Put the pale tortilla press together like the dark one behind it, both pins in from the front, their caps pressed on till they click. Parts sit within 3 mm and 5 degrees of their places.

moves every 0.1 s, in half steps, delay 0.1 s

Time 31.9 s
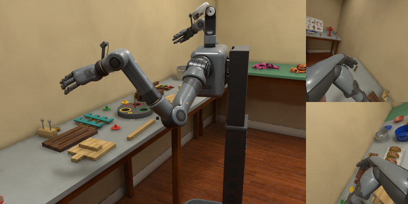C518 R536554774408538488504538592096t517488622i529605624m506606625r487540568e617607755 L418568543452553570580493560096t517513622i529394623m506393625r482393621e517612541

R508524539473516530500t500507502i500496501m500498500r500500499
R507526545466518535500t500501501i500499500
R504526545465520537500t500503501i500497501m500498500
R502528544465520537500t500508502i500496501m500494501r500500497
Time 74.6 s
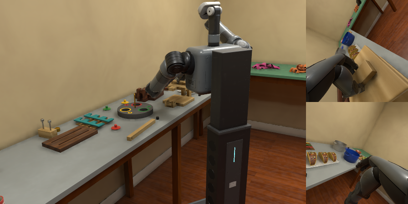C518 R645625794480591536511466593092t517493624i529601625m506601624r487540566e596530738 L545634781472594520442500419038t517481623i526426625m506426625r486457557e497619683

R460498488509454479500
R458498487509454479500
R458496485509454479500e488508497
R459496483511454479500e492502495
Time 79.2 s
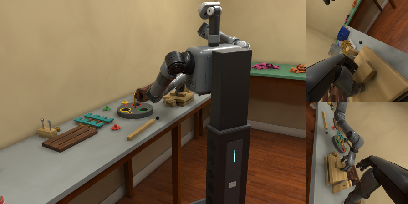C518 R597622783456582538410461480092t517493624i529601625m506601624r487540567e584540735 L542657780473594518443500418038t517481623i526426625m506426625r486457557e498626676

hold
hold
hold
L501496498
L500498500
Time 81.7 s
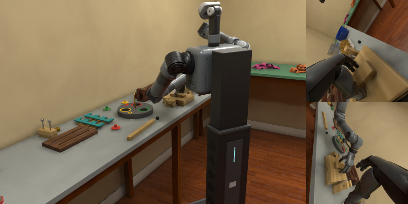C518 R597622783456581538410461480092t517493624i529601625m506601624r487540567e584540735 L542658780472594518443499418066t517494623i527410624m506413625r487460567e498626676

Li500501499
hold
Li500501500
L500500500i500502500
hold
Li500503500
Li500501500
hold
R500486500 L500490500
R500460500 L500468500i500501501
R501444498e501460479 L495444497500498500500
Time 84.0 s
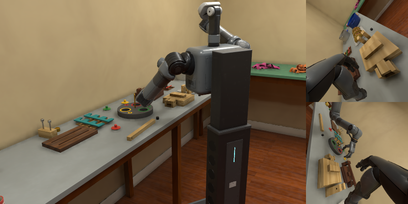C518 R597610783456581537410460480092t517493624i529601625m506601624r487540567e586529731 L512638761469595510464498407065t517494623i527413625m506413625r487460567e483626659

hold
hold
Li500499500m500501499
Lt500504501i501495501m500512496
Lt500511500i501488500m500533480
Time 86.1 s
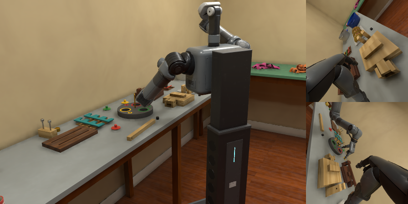C518 R597610783456581537410460480069t517487622i529601625m506544575r487540567e586529731 L512638761469595510464498407070t517513622i529397624m506456575r487460567e483626659

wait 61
L479488484501488503500t500495502i499505501
L456476469503478507500t500489502i499511501
L435470453503472509500i499510500
L422470443503468509500t500490501i499507499
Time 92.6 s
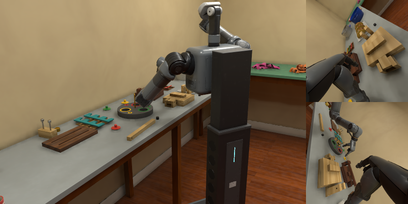C518 R597610783456581537410460480069t517487622i529601625m506544575r487540567e586529731 L506635756465593507474498403058t517506624i528406626m506456575r487460567e482626657

L413476439502472508500t500489500i499507499
L410484437501478506500t500490500i499510500
L408490436501482506500t500491500i499511500
L410492437500484507500t500490500i499511500
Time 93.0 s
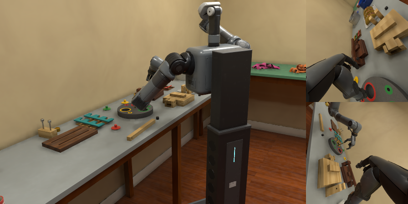C518 R597610783456581537410460480069t517487622i529601625m506544575r487540567e586529731 L487630743460592502493499400041t517494624i527416625m506456575r487460567e478625645

L410492437500484507500t500491500i499506500
L411492436501484506500t500492500i499505500
L411494436501484506500t500501499i499505499
L411494438501486506500t501485497i498521495m500500498r500500498
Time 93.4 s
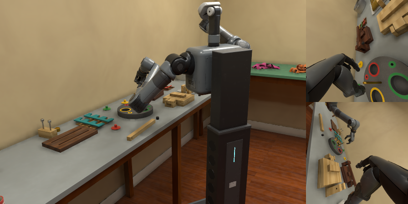C518 R597610783456581537410460480069t517487622i529601625m506544575r487540567e586529731 L467629729456590498505500400027t517484624i526425625m506456575r487460567e475623628

L410496437500486504500t500499500i500501500m500500501r500500501
L411496436500486504500t500496500i500501500m500500501r500500501
L411496436501488506500t500503501i501490502m500500501r500500501
L408496436501488506500t500501500
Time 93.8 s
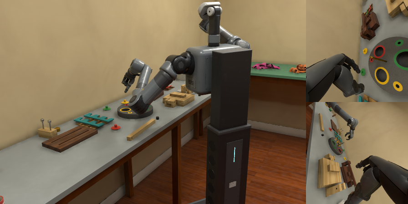C518 R597610783456581537410460480069t517487622i529601625m506544575r487540567e586529731 L448628715454589494515501401019t517479623i526431624m506456575r487460567e476620614

L408496436500486504500
L411496436501486503500
L412498437501486506500
L411498438501488506500
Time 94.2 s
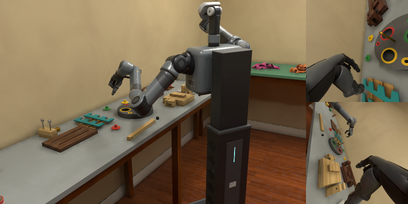C518 R597610783456581537410460480069t517487622i529601625m506544575r487540567e586529731 L428627701453588491524503403022t517480623i526427625m506456575r487460567e479619604

L410498437501488506500
L409498434500486504500
L411500436500486504500
L410498437501488506500
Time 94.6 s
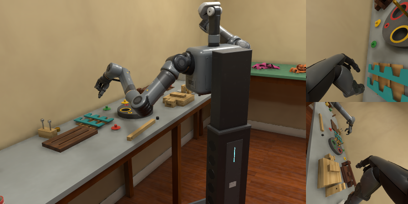C518 R597610783456581537410460480069t517487622i529601625m506544575r487540567e586529731 L408626687451586487533504406022t517480623i526427625m506456575r487460567e481617599

L411498438502488504500
L412498437502486504500
L412500437501484506500
L411500438500484507500
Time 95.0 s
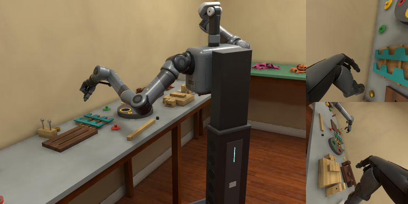C518 R597610783456581537410460480069t517487622i529601625m506544575r487540567e586529731 L389626673450585483542507410022t517480623i526427625m506456575r487460567e480615598

L411500438501484506500
L411502438501484506500
L411502438501482506500
L411504438500482507500
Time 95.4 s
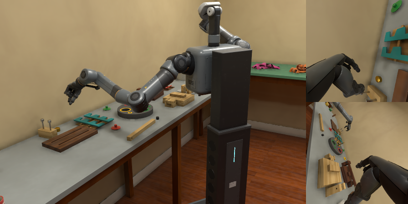C518 R597610783456581537410460480069t517487622i529601625m506544575r487540567e586529731 L369626659450583478553509416022t517480623i526427625m506456575r487460567e476612600

L413510439501476510500
L415516443502470511500
L432518454502470511500
L451514469502476508500
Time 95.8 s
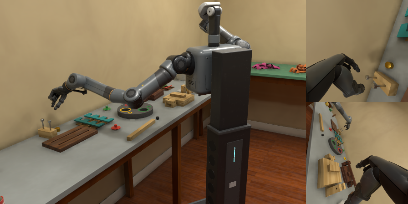C518 R597610783456581537410460480069t517487622i529601625m506544575r487540567e586529731 L350629646450581470567514427022t517480623i526427625m506456575r487460567e470609607

L474508485501486506500
L492500497
hold
hold
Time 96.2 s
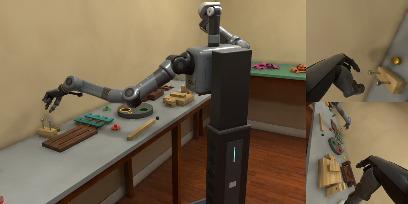C518 R597610783456581537410461480069t517487622i529601625m506544575r487540567e586529731 L345630643450580466573517434022t517480623i526427625m506456575r487460567e468609612

hold
L500500500
hold
hold
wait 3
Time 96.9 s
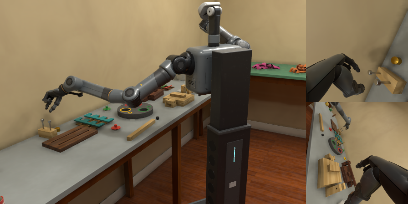C518 R597610783456581537410461480069t517487622i529601625m506544575r487540567e586529731 L345630643450580466573517434022t517480623i526427625m506456575r487460567e468609612

hold
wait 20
R498518511504500498500t500508502i500501500
R495540526509498497500t500514502i499495500
R491562540512498496500t500517502i499490500
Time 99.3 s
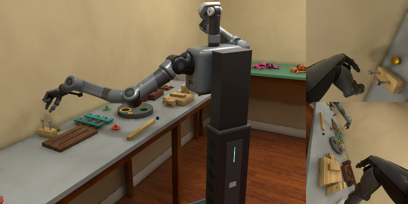C518 R597612784457581539410462479065t517491623i529601625m506544575r487540567e586530731 L345630643450580466573517434022t517480623i526427625m506456575r487460567e468609612

R489574547513498494500t500513500i499490499
R489580550514498493500t500510499i499491499e507550530
R490582548517498492500t500510500i499489500
R490580548517498492500t500513500i499487500
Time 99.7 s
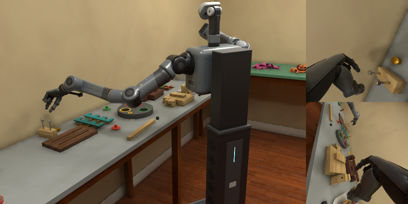C518 R595628795459579546409468474042t517508623i527588625m506544575r487540567e587541738 L345630643450580466573517433022t517480623i526427625m506456575r487460567e468609612

R489580547516500494500i499488500
R488580549516500494500t500502500i500498500m500500499
R487576546514498493500t500510498i499490498m500500497r500500498
R491562537513498494500t500499500i500497500m500500499r500500501
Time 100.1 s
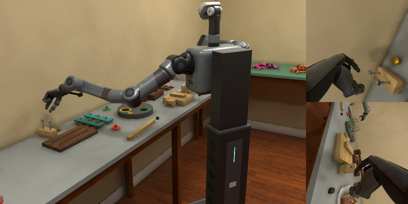C518 R593646806463575555408477469027t517517624i526577625m506544575r487540566e585559741 L345630643450580466573517434022t517480623i526427625m506456575r487460567e468609612

R494544527509500497500t500498500i500499500m500500501r500500501
R497522515t500508499i499491499m500500499r500500499
Rt500501500i500501500m500500501r500501500
Rr500500501
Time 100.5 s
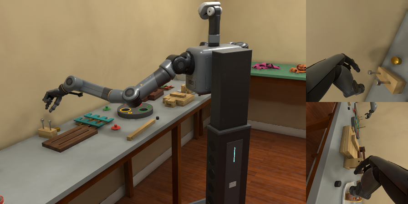C518 R591654811464573558407481467017t517523623i526569624m506544574r487540566e585571742 L345630643450580466573517434022t517480623i526427625m506456575r487460567e468609612

Rt500496501r500500501
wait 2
R502500501
hold
R502500501
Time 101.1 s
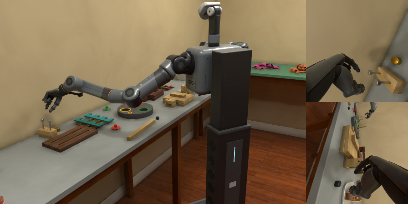C518 R592653811464573558407481468022t517520624i526573625m506544575r487540567e585571742 L345630643450580466573517434022t517480623i526427625m506456575r487460567e468609612

hold
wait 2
Re488518490
R502500501e480536483
Re477552476
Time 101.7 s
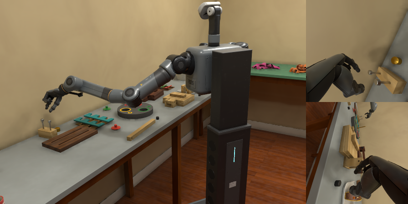C518 R592653811464573558407481468022t517520624i526573625m506544575r487540567e584572741 L345630643450580466573517433022t517480623i526427625m506456575r487460567e468609612

Re478556472
Re484556473
R502500501502502501500e482570465
Re488568466
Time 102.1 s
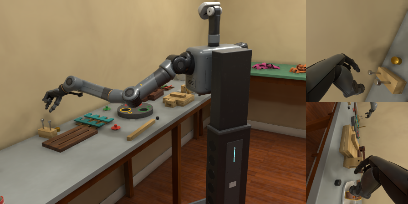C518 R592653811465574558407481467022t517520624i526573625m506544575r487540567e580582737 L345630643450580466573517434022t517480623i526427625m506456575r487460567e468609612

Re496554473
Re499538480
hold
hold
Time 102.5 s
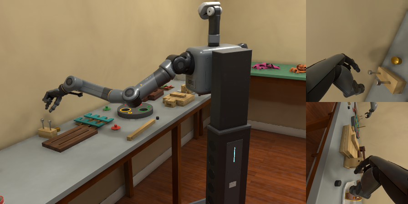C518 R592653811465573558407481468022t517520624i526573625m506544575r487540567e579594731 L345630643450580466573517434022t517480623i526427625m506456575r487460567e468609612

R500504500 L500504500
R498522506e507500507 L502524497
R495544511e515496517 L503546495
R492558516e523494524 L503562492
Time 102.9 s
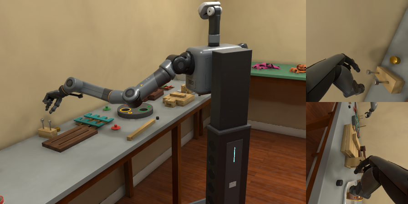C518 R591657812465573558407481468022t517520624i526573625m506544575r487540567e579595731 L346634642450580466573517434022t517480623i526427625m506456575r487460567e469610612

R490560520e529496526 L500564493
R492550516e526496522 L497554493
R495536508e520494517 L496538495
R496518502 L496518495
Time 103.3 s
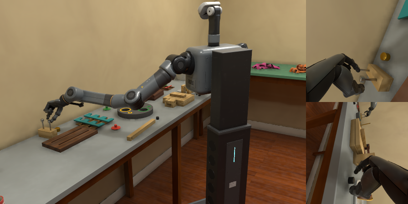C518 R590669816464573559407481468022t517520624i526573625m506544575r487540567e585594736 L345646641450580466573517434022t517480623i526427625m506456575r487460567e471613614

R499504502
Rt501499500
hold
Rt502499500
hold
Rt501505500i500496500 L502500501500498500500t500495500i500505500
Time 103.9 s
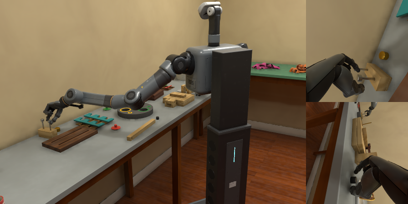C518 R590670816465573559407481468022t516520623i526573625m506544575r487540567e586593738 L345647640450580466573517434022t517480623i526427625m506456575r487460567e471614615

R499504502e506496506
R499506502497498501500e507494507 Lt500495500
Rt502504500i500496500 L499498502t500496500i500505500
Rt502504500 Lt500497500i500505500
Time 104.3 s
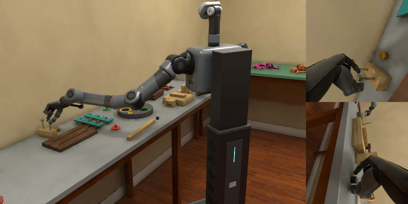C518 R589670816465573558407481468017t515524623i526570625m506544575r487540567e587593738 L345647640450580465573517434015t517476623i525432625m506456575r487460567e471614615

Rt502504500i500496500 Lt500497500i500505500
Rt502505500i500496500 Lt500497500i500505500
Lt500496500i500505500
Rt502505500i500496500 Lt500496500i500505500
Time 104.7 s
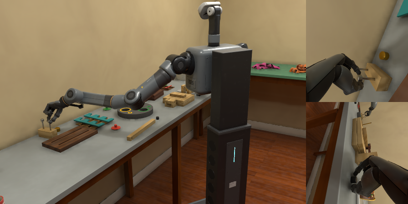C518 R589670816465573558407481467012t515527624i525565625m506544575r487540567e587593739 L345647640450580466573517434009t517472623i525437625m506456575r487460567e470614615

Rt502505500i500496500 Lt500499499i500502499
Rt502505500i500496500 Lt501495498i500506497m500500498r500500498
Rt501501500i500499500 Lt501490497i499510496m500500497r500500497
Rt502504499i500496499m500500499r500500499 Lt501488497i499510496m500500497
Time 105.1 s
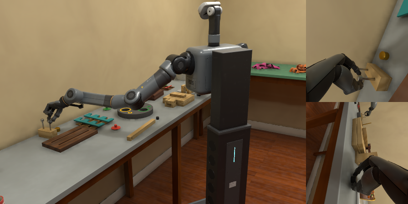C518 R589670816464573558407481467006t516530624i525562625m506544575r487540567e587593739 L345647640450580466573517434008t517472623i525440625m506456575r487460566e471614615

Rt502509497i500492497m500500497r500500497 Lm500500497r500500497
Rt502512496i499489496 Lm500500497r500500497
Rm500500497r500500497 Lm500500497r500500497
Rm500500497r500500497 Lm500500497r500500497
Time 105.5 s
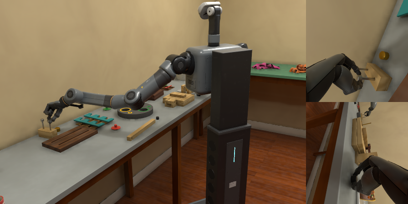C518 R589670816464573558408481467004t516533623i525561624m506544573r487540564e587593739 L345647640450580466573517434006t516470623i525440624m506456570r487460563e471614615

Rm500500497r500500497 L502498501
Rm500500497r500500497 Lm500500497r500499497
Rm500500497r500500497 L502498501
Lm500500497r500499498
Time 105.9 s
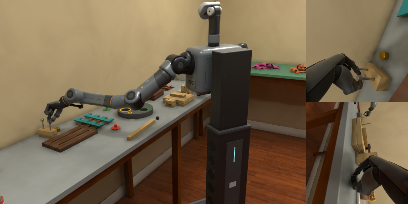C518 R589670816464573558408481467003t515533622i525561624m506544569r487540561e587593739 L345647640450580466573517434006t516471623i525440624m506456567r487459559e471614615

Rt503509498m500500497r500501497
Rt502507499i499492498r500501499 Lt503490497m500499498r500499499
Rt501502499i500497499m500500501r500500501
Rt500500499i500501500
